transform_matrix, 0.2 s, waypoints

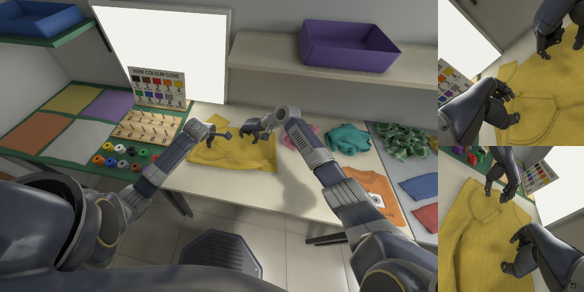R 583 -30 810, 0 0 -100, 40 91 0, 29, tips 15 16 124, 15 78 125, 6 43 73, -10 40 66, -22 39 59. L 532 139 812, 0 0 -100, -100 -2 0, 34, tips 15 -23 125, 21 -71 126, 4 -71 126, -13 -72 122, -27 -74 109. Base. Head 11 55. Camera 104 14 1411, 56 11 -82, 20 -98 0
right matrix: -0.915 0.404 -0.001 0.583 0.404 0.915 -0.003 -0.030 0.000 -0.003 -1.000 0.810; gripper: 0.029; thumb: 0.015 0.016 0.124; index: 0.015 0.078 0.125; middle: 0.006 0.043 0.073; ring: -0.010 0.040 0.066; little: -0.022 0.039 0.059
left matrix: 0.022 -1.000 -0.002 0.532 -1.000 -0.022 0.002 0.139 -0.002 0.002 -1.000 0.812; gripper: 0.034; thumb: 0.015 -0.023 0.125; index: 0.021 -0.071 0.126; middle: 0.004 -0.071 0.126; ring: -0.013 -0.072 0.122; little: -0.027 -0.074 0.109
base: 0.000 0.000 0.000
head: 0.197 0.958

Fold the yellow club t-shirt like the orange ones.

right matrix: -0.904 0.428 -0.002 0.583 0.428 0.904 -0.003 -0.031 0.001 -0.003 -1.000 0.817; gripper: 0.033; thumb: 0.015 0.014 0.124; index: 0.015 0.080 0.125; middle: 0.006 0.043 0.074; little: -0.021 0.039 0.059
left matrix: -0.004 -1.000 -0.003 0.533 -1.000 0.004 0.002 0.140 -0.002 0.003 -1.000 0.817; gripper: 0.035; thumb: 0.015 -0.022 0.125; index: 0.021 -0.072 0.126; little: -0.027 -0.075 0.109
